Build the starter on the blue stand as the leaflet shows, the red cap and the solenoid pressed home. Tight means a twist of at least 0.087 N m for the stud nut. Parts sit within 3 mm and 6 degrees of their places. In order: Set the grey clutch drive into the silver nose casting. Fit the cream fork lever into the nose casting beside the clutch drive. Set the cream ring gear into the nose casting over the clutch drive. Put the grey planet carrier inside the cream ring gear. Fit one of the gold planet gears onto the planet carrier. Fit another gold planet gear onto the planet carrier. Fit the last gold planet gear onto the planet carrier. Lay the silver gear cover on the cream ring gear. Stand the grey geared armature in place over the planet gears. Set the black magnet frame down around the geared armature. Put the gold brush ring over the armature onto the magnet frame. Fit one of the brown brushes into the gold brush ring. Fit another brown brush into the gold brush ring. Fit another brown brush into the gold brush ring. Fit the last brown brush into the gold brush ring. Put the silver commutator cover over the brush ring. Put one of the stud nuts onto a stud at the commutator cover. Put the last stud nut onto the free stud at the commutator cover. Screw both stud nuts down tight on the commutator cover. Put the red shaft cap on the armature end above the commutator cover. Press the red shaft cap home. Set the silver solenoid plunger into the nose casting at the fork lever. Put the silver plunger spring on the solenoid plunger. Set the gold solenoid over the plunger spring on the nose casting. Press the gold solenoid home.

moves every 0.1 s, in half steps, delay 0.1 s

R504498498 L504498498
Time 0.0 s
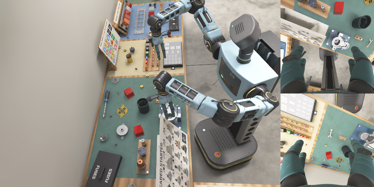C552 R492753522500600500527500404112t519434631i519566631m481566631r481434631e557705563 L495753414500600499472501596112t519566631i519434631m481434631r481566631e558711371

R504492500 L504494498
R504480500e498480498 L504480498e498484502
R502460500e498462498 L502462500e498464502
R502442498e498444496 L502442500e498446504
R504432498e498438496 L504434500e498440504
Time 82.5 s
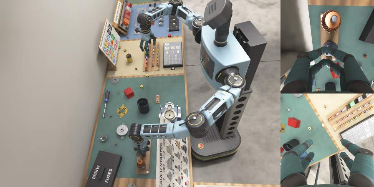C552 R476759541499600500559500581069t519457631i519543631m481543631r481457631e528725593 L455803378500600500400500508000t518503629i519494628m481492629r481502629e529730370

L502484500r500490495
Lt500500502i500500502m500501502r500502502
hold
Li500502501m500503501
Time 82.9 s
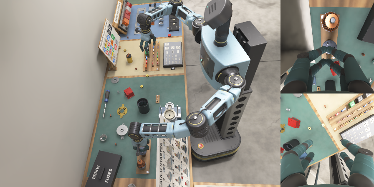C552 R476759541499600500559500581069t519457631i519543631m481543631r481457631e528725593 L455800378500600500400500508000t518505631i519492630m481491631r481504630e530728369

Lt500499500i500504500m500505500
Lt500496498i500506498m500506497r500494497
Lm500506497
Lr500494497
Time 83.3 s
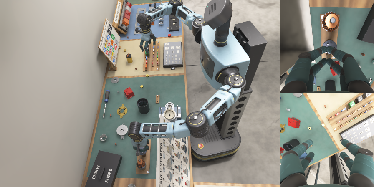C552 R476759541499600500559500581069t519457631i519543631m481543631r481457631e528725593 L455800378500600500400500508000t518505631i519492631m481492631r481505631e530728369

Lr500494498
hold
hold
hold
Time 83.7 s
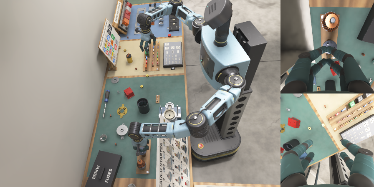C552 R476759541499600500559500581069t519457631i519543631m481543631r481457631e528725593 L455800378500600500400500508000t518505631i519492631m481492631r481505631e530728369

L502508500500504500500i500504498r500495498
L504520499500510500500t500500499i500502498m500502498r500499498
L503530497500514500500t500507499i500496499m500496499r500506499
L503536497498516502500t500511500i500492500m500492500r500511500
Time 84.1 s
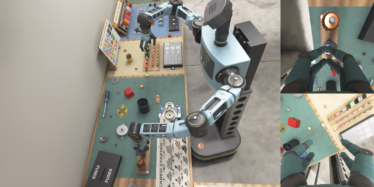C552 R476759541499600500559500581069t519457631i519543631m481543631r481457631e528725593 L455802378501600501401500511000t518506631i519492631m481492631r481505631e529729369

L502538498498512502500t500510500i500492500m500492500r500511500
L502538500
L502534500500504500500i500497500
L504530499t500500501i500499500m500499500r500501500
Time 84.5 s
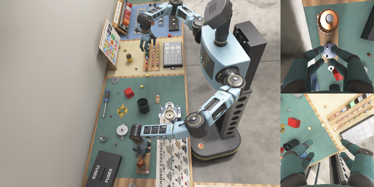C552 R476759541499600500559500581069t519457631i519543631m481543631r481457631e528725593 L455808378500600500401500517015t518516631i519485631m481484631r481516631e529731370

hold
Lt500499500m500501500
hold
hold
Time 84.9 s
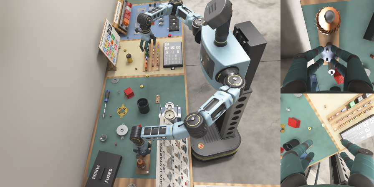C552 R476759541499600500559500581069t519457631i519543631m481543631r481457631e528725593 L455811378500600500402500518015t518516631i519484631m481484631r481516631e528733371

L502500502
hold
Lt500495500i500504500m500504500r500496500
hold
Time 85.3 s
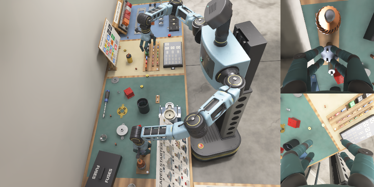C552 R476759541499600500559500581069t519457631i519543631m481543631r481457631e528725593 L455811378500600500402500517015t518515631i519484631m481485631r481516631e528733371

Li500504500m500504500r500496500
Lt500495500i500504500m500504500r500496500
Lt500495500i500504500m500504500r500496500
Lt500495500i500504500m500504500r500496500
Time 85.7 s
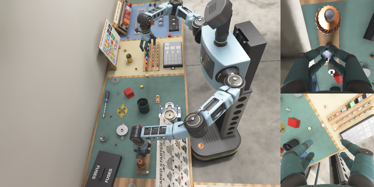C552 R476759541499600500559500581069t519457631i519543631m481543631r481457631e528725593 L455811378500600500402500517004t518509631i519489631m481489631r481511631e528733371

Lt500498500i500504500m500499500r500496500
Lt500501500i500499500m500499500r500496500
Lt500497498i500505498m500505498r500497498
Lt500493497i500510495m500511496r500492496
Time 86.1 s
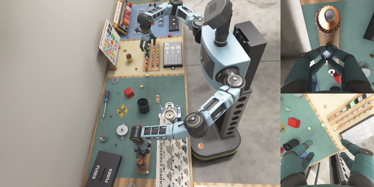C552 R476759541499600500559500581069t519457631i519543631m481543631r481457631e528725593 L455811378500600500402500517002t518508631i519489632m481489631r481508631e528733371

Lt500489495i500516493m500516493r500488494
Lr500487494
hold
L502496500i500513494
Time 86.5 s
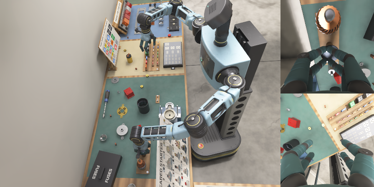C552 R476759541499600500559500581069t519457631i519543631m481543631r481457631e528725593 L455811378500600500402500517000t519505630i519492630m481492631r481508630e528733371

L502494500
L502492500
L504488499
hold
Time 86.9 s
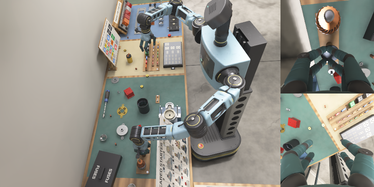C552 R476759541499600500559500581069t519457631i519543631m481543631r481457631e528725593 L455811378500600500402500517000t519505630i519492630m481492631r481508630e528733371

hold
L502496500
hold
L502496500
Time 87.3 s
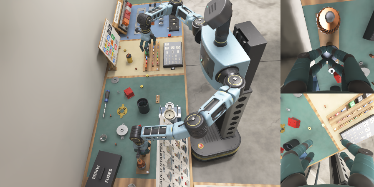C552 R476759541499600500559500581069t519457631i519543631m481543631r481457631e528725593 L455810378500600500402500517000t519505630i519492630m481492631r481508630e529733371

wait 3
Lt499493497r500486493
L504498499
hold
hold
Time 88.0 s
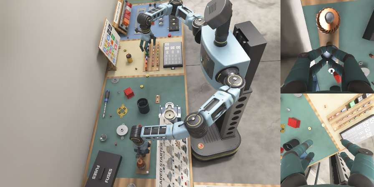C552 R476759541499600500559500581069t519457631i519543631m481543631r481457631e528725593 L455810378500600500402500517000t519505630i519492630m481492631r481508630e529733371

hold
L502488500
L502478500
L502470502
L504466501
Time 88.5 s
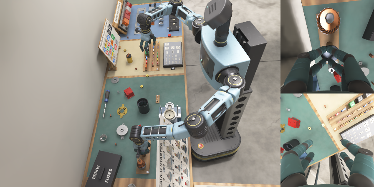C552 R476759541499600500559500581069t519457631i519543631m481543631r481457631e528725593 L455809378500600500402500518000t519505630i519492630m481492631r481508630e529732370

L504466501
L504466499
L502466500
L502466500
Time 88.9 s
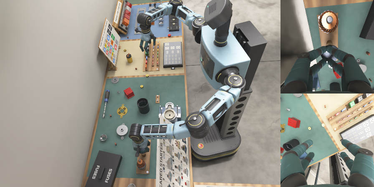C552 R476759541499600500559500581069t519457631i519543631m481543631r481457631e528725593 L455804378500600500402500517000t519505630i519492630m481492631r481508630e530730369

hold
hold
hold
L502496500
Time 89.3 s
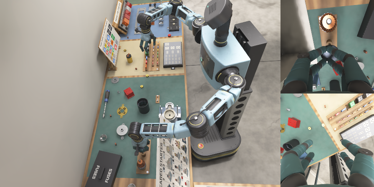C552 R476759541499600500559500581069t519457631i519543631m481543631r481457631e528725593 L455800378500600500402500517000t519505630i519492630m481492631r481508630e530728369

hold
hold
L504474501
L504448501
L504412499
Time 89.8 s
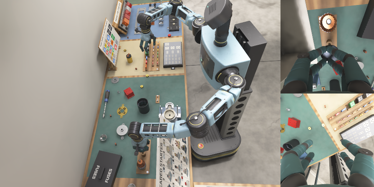C552 R476759541499600500559500581069t519457631i519543631m481543631r481457631e528725593 L455798378500600500402500517000t519505630i519492630m481492631r481508630e530728369

L502388500
L502370502500504500500
L505360503500510500500
L513358511500530500500
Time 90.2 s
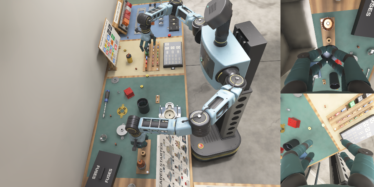C552 R476759541499600500559500581069t519457631i519543631m481543631r481457631e528725593 L455781378500600500402500518000t519505630i519492630m481492631r481508630e532722367

L522360524500554500500
L534366540500572500500e515444501
L543372552500580500500
L551378562500582500500
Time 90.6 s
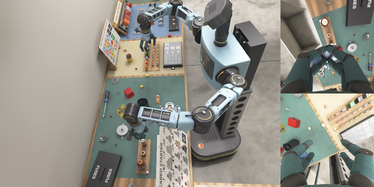C552 R476759541500600500559500581069t519457631i519543631m481543631r481457631e528725593 L458760382499600500410500544000t519505630i519492630m481492631r481508630e534714367

L557388571502584500500
L568408583502584500500
L577432595502584498500
L585460604500584498500
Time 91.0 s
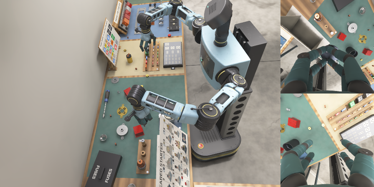C552 R476759541499600500559500581069t519457631i519543631m481543631r481457631e528726593 L467743393499600500438499579000t519505630i519492630m481492631r481508630e537706366

L589480611500584498500
L592492615502584500500
L592500615502582500500
L591512613502582498500e492496508
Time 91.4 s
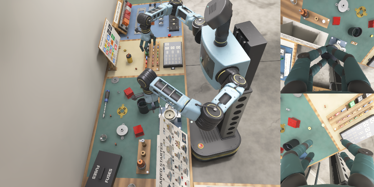C552 R476759541500600500559500581069t519457631i519543631m481543631r481457631e528726593 L480739410500600500479500598000t519505630i519492630m481492631r481508630e539705365

L586530608502584498500e486500511
L575562596502584498500e482512510
L563592578502584498500
L548618557502582498500
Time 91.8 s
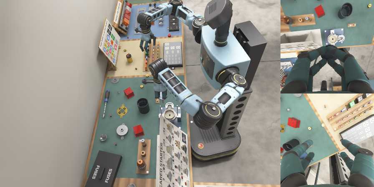C552 R476759541499600500559500581069t519457631i519543631m481543631r481457631e528725593 L493745427500600499524501597000t519505630i519492630m481492631r481508630e538704366

L533630538502576498500
L521638522503556497500
L513640511
L510634506502514500500e491554496
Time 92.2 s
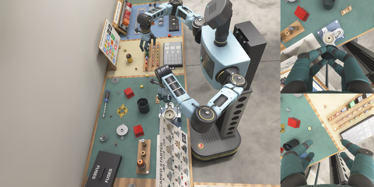C552 R476759541499600500559500581069t519457631i519543631m481543631r481457631e528726593 L497765433501600499558500581000t519505630i519492630m481492631r481508630e535712366

L507624503e492544500
L504600501t499493497i501512494m501514493r501485492e492536502
L504576499
L504546499
